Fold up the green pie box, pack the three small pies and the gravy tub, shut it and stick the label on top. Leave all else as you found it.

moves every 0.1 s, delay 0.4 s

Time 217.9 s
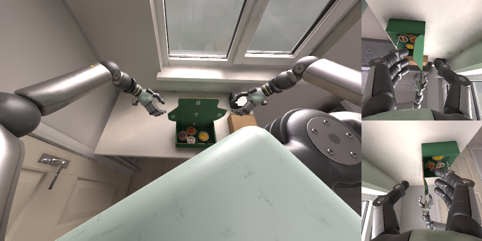C558 R576633354436577502497500400056t500462645i523536647m500536647r477536647e631554280 L471633356564576497504500600054t500537645i523465646m500465647r477464646e405552286 E470558

hold
hold
hold
R499499499 L499499498
R497499500 L497499498 B500500499
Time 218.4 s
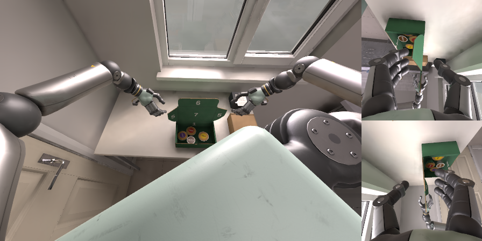C558 R576633354436577502497500400056t500462645i523536647m500536647r477536647e631554280 L472633356564577497504500600054t500537645i523465646m500465647r477464646e405552286 E470558

R496499500 L495499498500499500500 B499499497
R494499501500499500500 L494499497 B499499495
R492499501 L493499496500499500500 B499499494
R490499502500498500500 L491499496501498500500 B499498493
R488498503 L488499497 B498498491
R486498504500498500500 L486499496500498500500 B498498490
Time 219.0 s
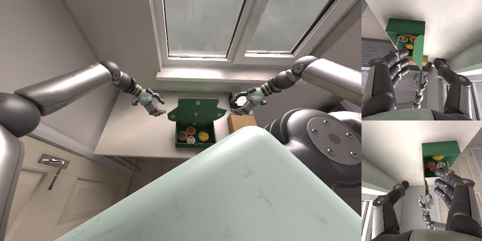C558 R575633354436577502497500400056t500462645i523536647m500536647r477536647e631554280 L471633356564577497503500600054t500537645i523465646m500465647r477464646e405552286 E470558

R485499504501497500500 L486499495500498500500 B498497488
R483499505501497500500 L484499495500497500500 B498497487
R481499506500497500500 L482499495500497500500 B497497486
R480499506500497500500 L481499494500497500500 B497497485
R478498506500497500500 L478499493500497500500 B497496484
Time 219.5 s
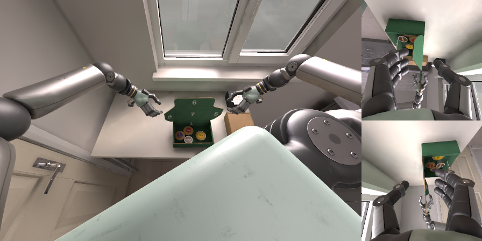C558 R569633356436577500500500400056t500462645i523536647m500536647r477536647e630553285 L465633355564577500500500600054t500537645i523465646m500465647r477464646e400552283 E470558

R476499506500497500500 L478499492500496500500 B497496482
R475499506500496500500 L477499492500496500500e486495489 B496495481
R474499506500496500500 L476499491500496500500e485496489 B496495480
R473499506501496500500 L475499491500496500500 B496495480
R472499506501496500500 L474500489500496500500 B496496479
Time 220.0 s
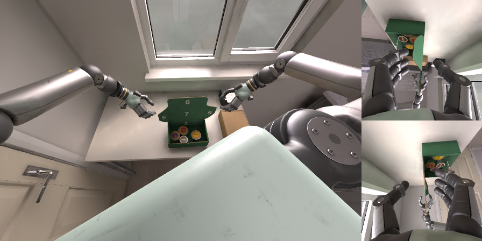C558 R559633360436577496506500400056t500462645i523536647m500536647r477536647e627553294 L456633354564577503495500600054t500537645i523465646m500465647r477464646e393552279 E470558

R469498506500495500500 L472499489500496500500 B496495478
R468498505500495500500 L472499488500495500500 B496495477
R468499505500495500500 L472499488500495500500 B496495477
R468499505500496500500 L472499487500495500500 B495495476
R468498504500496501500 L472499486500495500500 B495494476
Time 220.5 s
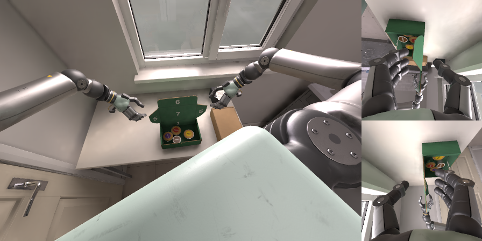C558 R545633365436577491514500401056t500462645i523536647m500536647r477536647e622552305 L442633350564577508487500599054t500537645i523465646m500465647r477464646e383551271 E470558

R466498503501495501500 L472499485500495500500 B495494475
R466499502501495500500 L472499485500495500500 B496494475
R466499503500495500500e474496524 L472499485500495500500 B496495475
R465499502500495500500e474495525 L471500484500495500500 B495494475
R465498501500495500500 L471500483500495500500 B495494475
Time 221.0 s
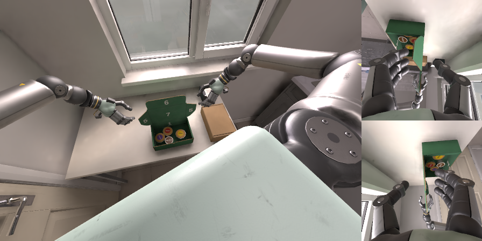C558 R529633369437576485523500403056t500462645i523536647m500536647r477536647e614551318 L427633344563577514478500597054t500537645i523465646m500465647r477464646e374551261 E470558

R466499500500495500500 L472499482500495500500 B495494475
R467499499501495500500 L475498482500495500500 B495495476
R467499499501495500500 L474499483500495500500 B495495476
R467499498500495500500 L474499482500496500500 B496495476
R467499498500495500500 L475499482500496500500 B496495477
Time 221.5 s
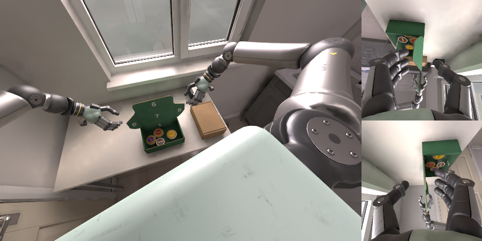C558 R510633371439576479532500405056t500462645i523536647m500536647r477536647e602549331 L412633337561577520468500595054t500537645i523465646m500465647r477464646e367551249 E470558

R468499498500496500500 L477499483500495500500 B496495478
R470498497500496500500 L478500483500495500500 B496495478
R472498496500496500500 L479499482500496500500 B496495478
R473499496500496500500e471498511 L481499482500496500500 B496495480
R474500496501496500500 L482499483500496500500 B496495481
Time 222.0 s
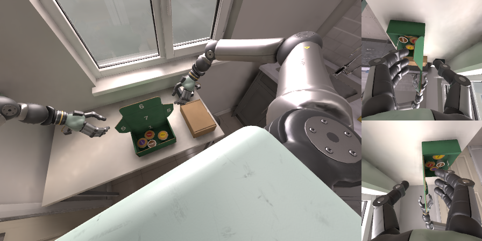C558 R492633372441577473541500409056t500462645i523536647m500536647r477536647e587550340 L398633329559577525460500592054t500537645i523465646m500465647r477464646e361550237 E470558

R475499496501496501500 L482499484500496500500 B496496482
R477499496500497501500 L483499485500497500500e499496489 B497496482
R479499495500497500500 L485499486500497500500 B497496484
R481499496500497500500 L487499487500497500500 B497497485
R482499496500497500500 L488500487500497500500 B497497486
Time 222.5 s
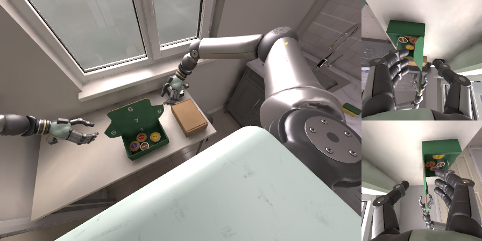C558 R477633371444577469548500412056t500462645i523536647m500536647r477536647e574549346 L386633320556577530452500588054t500537645i523465646m500465647r477464646e358550226 E470558

R484499495500498500500 L489499487 B498497487
R486499495500498500500 L491499489500498500500 B498497489
R488499497500498500500 L492499491500498500500 B498498491
R490499497501498500500 L493499492500498500500 B499498492
R492499497 L494499493 B499499493
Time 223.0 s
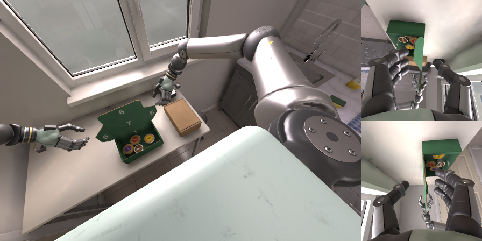C558 R466633369445576465553500415056t500462645i523536647m500536647r477536647e563550349 L378633313555577534447500585054t500537645i523465646m500465647r477464646e357549218 E470558

R494499497500499500500 L497499495500499500500 B499499494
R496499498 L498499496 B499499496
R498499498 L499499497
B500500499
hold
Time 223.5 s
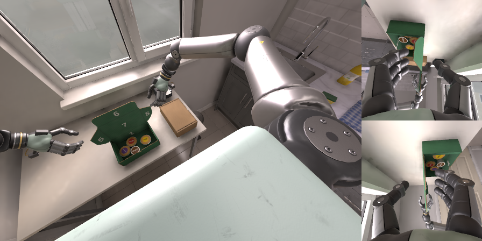C558 R459633368447577464556500417056t500462645i523536647m500536647r477536647e557550350 L373633309554577535445500583054t500537645i523465646m500465647r477464646e356549214 E470558

L501499499
hold
hold
E509500
E532500
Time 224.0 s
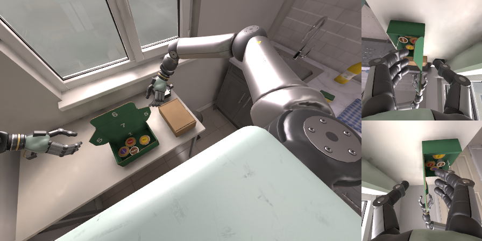C558 R457633368447577464557500418056t500462645i523536647m500536647r477536647e555550350 L372633308554577536444500583054t500537645i523465646m500465647r477464646e356549213 E470558

E566499
E597499
E616499
E617500
E599500
E566500
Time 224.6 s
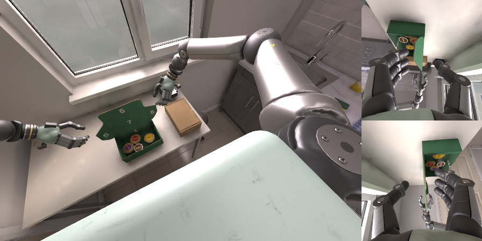C558 R473633371443577470547500412056t500462645i523536647m500536647r477536647e568550343 L381633322557577529454500589054t500537645i523465646m500465647r477464646e355549229 E476558

hold
hold
hold
hold
hold
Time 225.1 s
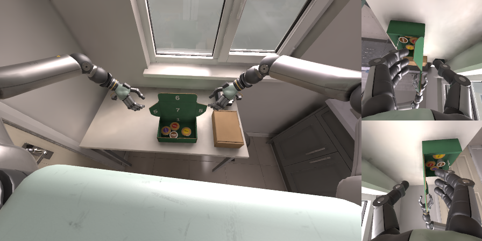C558 R549633363436577504494500400056t500462645i523536647m500536647r477536647e616550288 L446633369564577495507500600054t500537645i523465646m500465647r477464646e374549304 E508558

hold
L495503480501500503500t500501500i500499500m500499500r500499500
L490508460501500506500t500505500i500495500m500495500r500496500
L490512449501500509500t500508500i500492500m500492500r500492500
L496514448501501512500t500511500i500489500m500489500r500490500
L514519456502501517500t500512500i500488500m500489500r500489500
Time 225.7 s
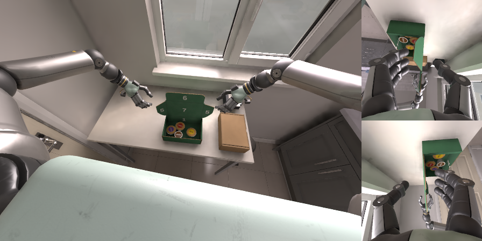C558 R555633360436577507489500401056t500462645i523536647m500536647r477536647e618550283 L452633371564577492512500599054t500537645i523465646m500465647r477464646e378549309 E511558

L531523468503501521500t500510500m500491500r500491500
L544526480503501523500m500495500r500495500e542498551
L548527490502501522500e561499561
L547529502502501520500e574505560
L543531509502500518500e581511551
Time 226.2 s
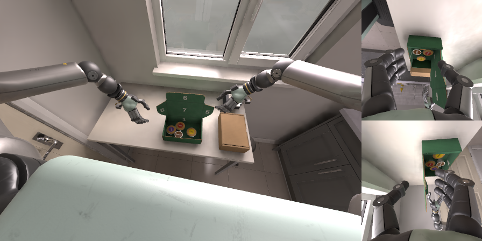C558 R556632360436577507489500401056t500462645i523536647m500536647r477536647e619550284 L451641348548588494512500599075t500546645i523454647m500454647r477454647e370550300 E511558

L537532513502500515500e578515538
L531528515502501511500e567514525
L517519508501500507500
L506505503501500502500
hold
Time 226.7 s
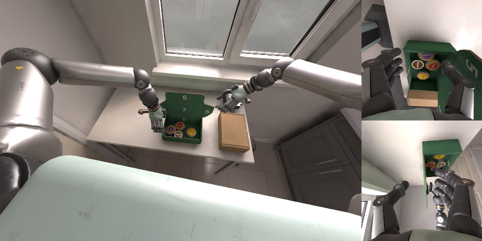C558 R555633360436577507489500401056t500462645i523536647m500536647r477536647e618550283 L472657344511599498513501599085t500552645i523449646m500449647r477450647e402552326 E511558

hold
hold
hold
L500499500
hold
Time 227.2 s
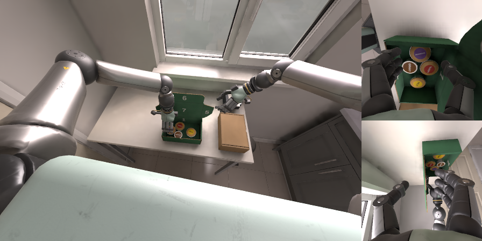C558 R555633360436577507489500401056t500462645i523536647m500536647r477536647e618550283 L481665349500600500514500599085t500553645i523449646m500449647r477450647e420556333 E511558

L499499500
hold
L499499499
hold
L500506497
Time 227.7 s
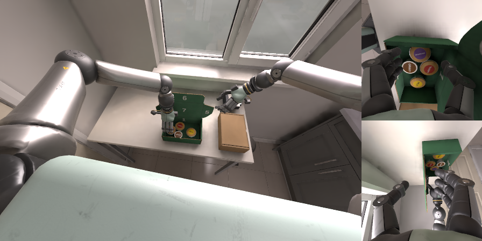C558 R555633360436577507489500401056t500462645i523536647m500536647r477536647e618550283 L481665349500600500514500599085t500553645i523449646m500449647r477450647e420556333 E511558

L501519494
L502529494
L501531497
L500527498
L499521498
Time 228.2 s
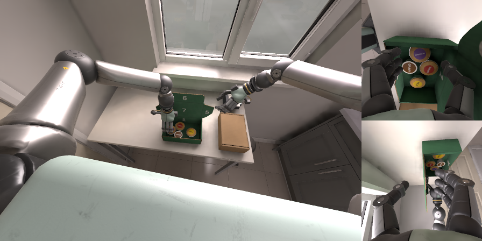C558 R555633360436577507489500401056t500462645i523536647m500536647r477536647e618550283 L481666349500600500514500599085t500553645i523449646m500449647r477450647e420557333 E511558

L499513499
hold
hold
hold
hold
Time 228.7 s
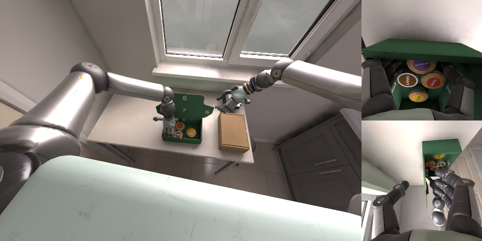C558 R555633360436577507489500401056t500462645i523536647m500536647r477536647e618550283 L481681347500600500514500599085t500553645i523449646m500449647r477450647e423566332 E511558

hold
L499499498
hold
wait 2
Lt500493500i500504500m500503500r500503500
Lt500492500i500505500m500505500r500505500
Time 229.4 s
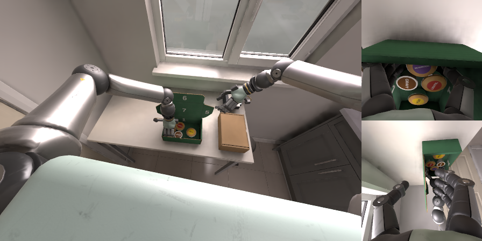C558 R555633360436577507489500401056t500462645i523536647m500536647r477536647e618550283 L481682348500600500514500599085t500553645i523449646m500449647r477450647e424567332 E511558

Li500505500r500505500
Lt500498500i500505500m500505500r500505500
Li500505500m500505500r500505500
Li500505500m500505500r500505500
Lt500498500i500505500m500505500r500505500
Lt500497500i500505500m500505500r500505500
Lt500496500i500505500m500505500r500505500
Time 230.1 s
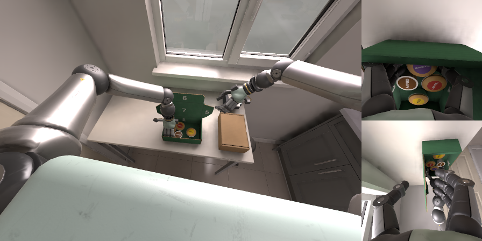C558 R555633360436577507489500401056t500462645i523536647m500536647r477536647e618550283 L481682347500600500514500599073t500546645i523455646m500455647r477455647e424567332 E511558

Lt500495500i500505500m500505500r500505500
Lt500495500i500505500m500505500r500505500
Lt500501500i500505500m500500499r500505500
Lt500501500i500505500r500505500
Li500505500r500505500
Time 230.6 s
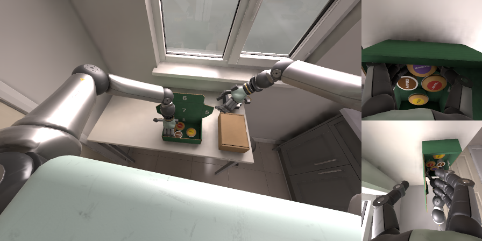C558 R555633360436577507489500401056t500462645i523536647m500536647r477536647e618550283 L481682347500600500514500599064t500544645i523461646m500462647r477462647e424567332 E511558

Li500505500r500505500
Li500505500r500505500
Li500505500m500500501r500499500
Li500505500r500499500
Li500505500
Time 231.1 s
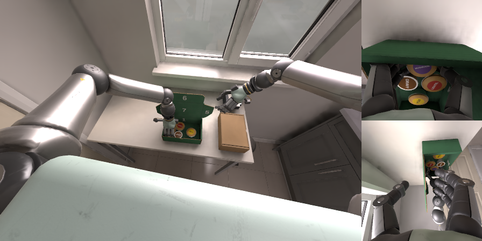C558 R555633360436577507489500401056t500462645i523536647m500536647r477536647e618550283 L481682347500600500514500599064t500544645i523468646m500462646r477469647e424567332 E511558

Lt500499500i500499500r500501500
Lt500495500i500501500m500502500r500503500
Lt500493499i500502499m500503499r500504499
hold
Lt500494499i500504499m500504499r500505499
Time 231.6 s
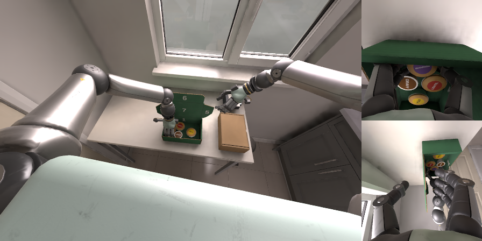C558 R555633360436577507489500401056t500462645i523536647m500536647r477536647e618550283 L481682347500600500514500599065t500544645i523473647m500462647r477469647e424567332 E511558

Lt500494500i500504500
Lr500506499
Lm500503500
hold
hold
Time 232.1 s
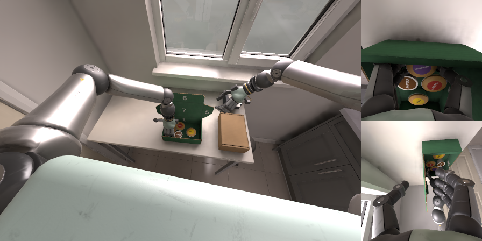C558 R555633360436577507489500401056t500462645i523536647m500536647r477536647e618550283 L481683347500600500514500599060t500541645i523474646m500464646r477470647e424567332 E511558

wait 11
L502499499
L505498499
L507499499
L506500499
L504500498
hold
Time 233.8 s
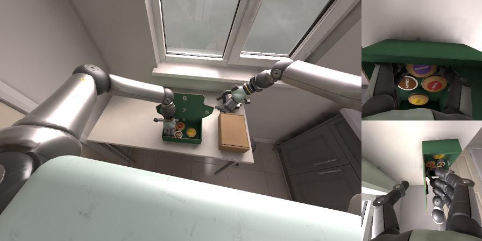C558 R555633360436577507489500401056t500462645i523536647m500536647r477536647e618550283 L482682347500600500514500599059t500541645i523475646m500464646r477471647e424567332 E511558

hold
hold
L499499500t500497500i500501500m500501500r500502500
Lt500499500i500500501m500500501r500501500
Lt500501500i500499500m500499500r500499500
hold
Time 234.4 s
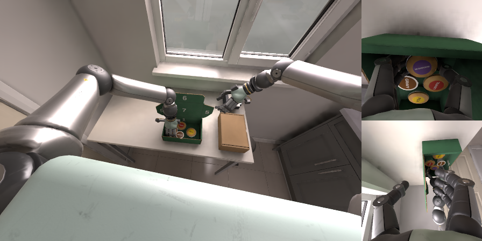C558 R555633360436577507489500401056t500462645i523536647m500536647r477536647e618550283 L484683347500600500514500599059t500541645i523475646m500464646r477471647e426568332 E511558

Lt500501500i500499500m500499500r500499500
L500495500t500502500i500498500m500498500r500499500
L499479499t500506500i500494500m500495500r500494500
L498461498t500509500i500487500m500492500r500486500e492475503
L493450495500499498500t500510500i500481499m500490500r500482499
L485449492500497496500t500506500m500494500r500488500
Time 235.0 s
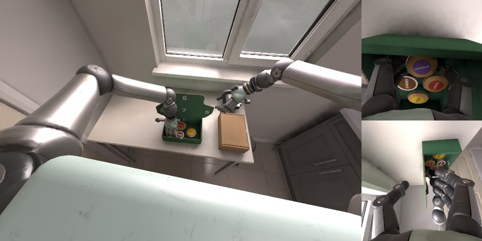C558 R555633360436577507489500401056t500462645i523536647m500536647r477536647e618550283 L484683347500600500514500599062t500543645i523473647m500463646r477469647e426568332 E511558

L473455487500494492500t500502500r500495500
L463462483500492489500t500499500i500496500m500499500
L456466485500489485500t500498500
L453467490500488483500t500497500
L452469497500486480500
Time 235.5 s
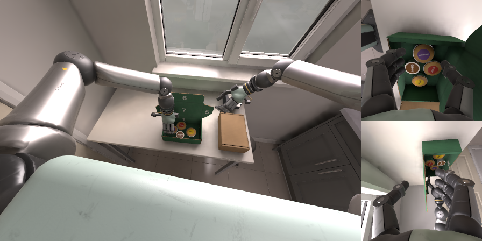C558 R555633360436576507489500401056t500462645i523536647m500536647r477536647e618550283 L481663346503600500512499599081t500552645i523456647m500454647r477453647e416555332 E511558

L455471505500485479500
L466474517500485479500
L480477528501486480500
L500482537501489484500
L513489538500492488500e507499513
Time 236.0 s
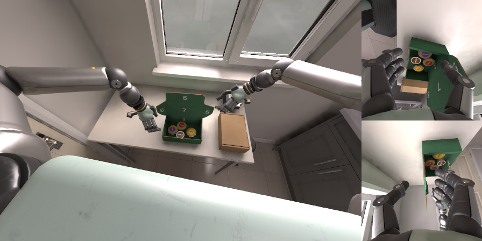C558 R555633360436577507489500401056t500462645i523536647m500536647r477536647e618550283 L460644341531595504491499600080t500550645i523452646m500453647r477453647e376550307 E511558

L513494524500495493500
L506497507
hold
hold
hold
